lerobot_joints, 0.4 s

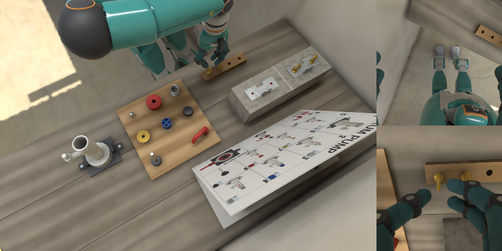R joints 127 74 -98 130 105 -73 10, 375 -165 946, 0 0 -100, 37 93 0, 18, tips 0 -18 145, 12 17 147, -12 17 147. L joints 170 -23 123 96 60 108 -126, 424 117 1176, 0 0 -100, 0 -100 0, 126, tips 0 75 145, 12 -74 147, -12 -74 147. Torso joints 427. Camera 601 -567 1568, -23 28 -93, 80 60 -1
{"right_j1.pos": 127.1, "right_j2.pos": 74.0, "right_j3.pos": -98.2, "right_j4.pos": 130.3, "right_j5.pos": 104.6, "right_j6.pos": -72.7, "right_j7.pos": 10.1, "right_grip.pos": 14, "right_thumb_x.pos": 0.0, "right_thumb_y.pos": -17.9, "right_thumb_z.pos": 145.3, "right_index_x.pos": 11.5, "right_index_y.pos": 16.6, "right_index_z.pos": 146.7, "right_middle_x.pos": -11.5, "right_middle_y.pos": 16.9, "right_middle_z.pos": 146.8, "left_j1.pos": 169.7, "left_j2.pos": -23.4, "left_j3.pos": 122.8, "left_j4.pos": 95.8, "left_j5.pos": 60.2, "left_j6.pos": 107.8, "left_j7.pos": -126.2, "left_grip.pos": 100, "left_thumb_x.pos": 0.0, "left_thumb_y.pos": 75.1, "left_thumb_z.pos": 145.4, "left_index_x.pos": 11.5, "left_index_y.pos": -74.1, "left_index_z.pos": 146.5, "left_middle_x.pos": -11.5, "left_middle_y.pos": -74.1, "left_middle_z.pos": 146.5, "t1.pos": 427.3}

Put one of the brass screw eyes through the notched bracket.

{"right_j1.pos": 122.7, "right_j2.pos": 72.3, "right_j3.pos": -99.6, "right_j4.pos": 129.1, "right_j5.pos": 102.1, "right_j6.pos": -70.2, "right_j7.pos": 10.3, "right_grip.pos": 14, "right_thumb_x.pos": 0.0, "right_thumb_y.pos": -18.9, "right_thumb_z.pos": 145.3, "right_index_x.pos": 11.5, "right_index_y.pos": 17.4, "right_index_z.pos": 146.7, "right_middle_x.pos": -11.5, "right_middle_y.pos": 17.0, "right_middle_z.pos": 146.9, "left_j1.pos": 169.8, "left_j2.pos": -23.5, "left_j3.pos": 122.8, "left_j4.pos": 95.9, "left_j5.pos": 60.1, "left_j6.pos": 107.8, "left_j7.pos": -126.2, "left_grip.pos": 100, "left_thumb_x.pos": 0.0, "left_thumb_y.pos": 75.1, "left_thumb_z.pos": 145.4, "left_index_x.pos": 11.5, "left_index_y.pos": -74.1, "left_index_z.pos": 146.5, "left_middle_x.pos": -11.5, "left_middle_y.pos": -74.1, "left_middle_z.pos": 146.5, "t1.pos": 427.3}
